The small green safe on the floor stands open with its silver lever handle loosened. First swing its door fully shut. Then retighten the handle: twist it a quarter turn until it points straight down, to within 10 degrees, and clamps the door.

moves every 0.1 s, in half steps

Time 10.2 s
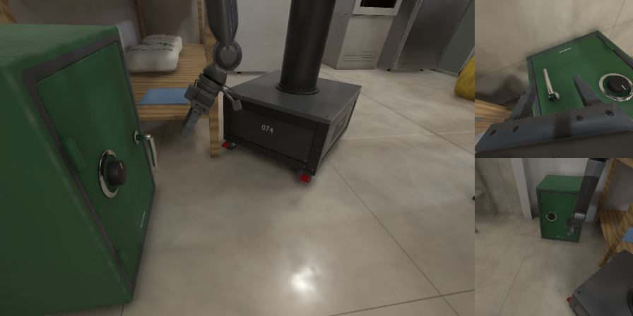C535 R465578394450585481516487402080e489429423

R500498500500500500534
hold
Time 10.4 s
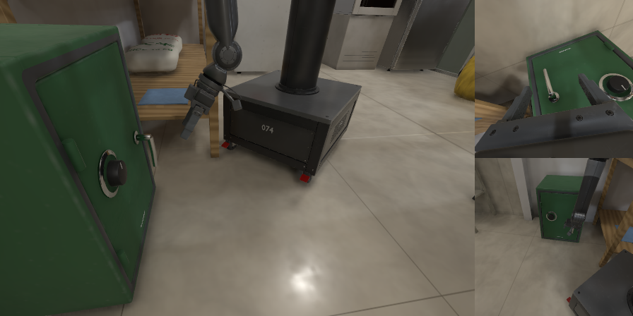C535 R465578394450585481516487402098e490429423

hold
hold
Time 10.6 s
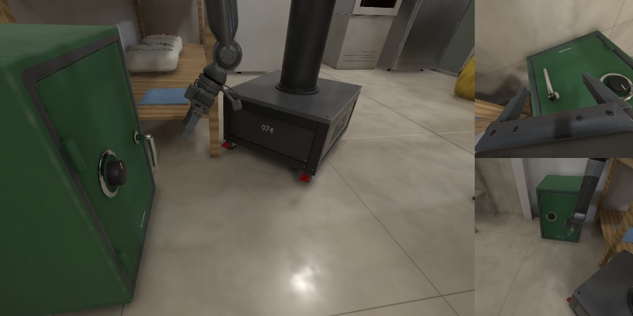C535 R465578394450585481516487402110e489429423

hold
hold
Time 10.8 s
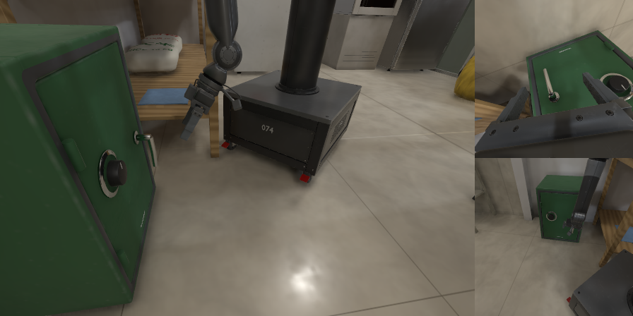C535 R465578394450585481516487402110e489429423

hold
hold
